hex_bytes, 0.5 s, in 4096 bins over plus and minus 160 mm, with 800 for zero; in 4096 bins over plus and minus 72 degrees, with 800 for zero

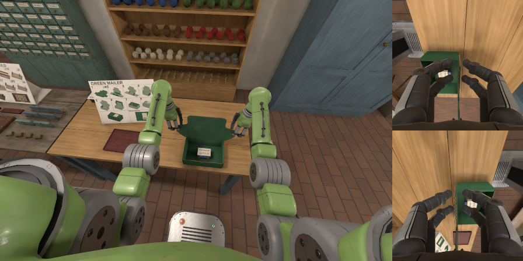R 217 659 449, -18 98 0, -10 -1 -99, 18, tips 18 -17 146, 18 17 147, -18 16 147, -18 -17 147. L -106 660 487, 17 98 -4, 13 1 99, 17, tips 18 17 147, 18 -17 147, -18 -17 147, -18 16 147. Base. Camera 857, 0 82 57, 100 0 0

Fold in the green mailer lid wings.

7907E68AF800800800FCE80084A8008007B180180079F80280086C80278E80D8A7808802801FFF8007A08008008698028008618028007AD802800800800
